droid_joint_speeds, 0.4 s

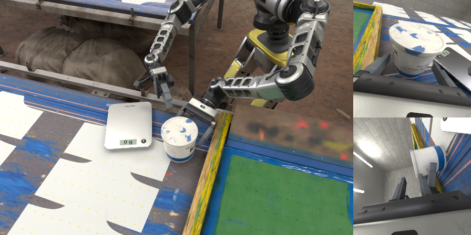R joints 61 4 -76 51 -21 36 -12, 558 167 127, 15 99 -5, -1 -5 -100, 32. L joints 84 43 -124 108 2 -84 -56, 546 272 58, 86 38 -34, 41 -91 0, 110. Torso joints 380. Camera 827 805 858, -27 -59 -76, -89 45 -3

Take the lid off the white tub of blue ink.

[0.00, -0.29, 0.05, -0.44, 0.01, 0.14, -0.12, 0.71, -0.05, -0.05, 0.02, -0.32, -0.01, 0.26, 0.01, 0.00, 0.000]
